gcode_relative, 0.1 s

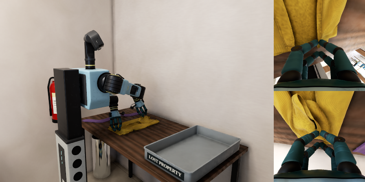R 560 54 62, 34 -21 -92, 7 98 -19, 0, tips 19 -7 132, 19 8 133, -19 7 132, -19 -4 132. L 234 -15 33, -12 -41 -90, 6 -91 40, 0, tips 19 5 132, 19 -10 131, -19 -6 131, -19 4 132. Base. Camera -483 -1104 562, 63 75 -18, 77 -64 0

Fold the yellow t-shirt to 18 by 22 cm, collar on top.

T1 G91 G1 X0.4 Y1.0 Z-0.4 A-0.1 B-0.1 C0.0 S0.0
T2 G91 G1 X-0.1 Y1.4 Z0.0
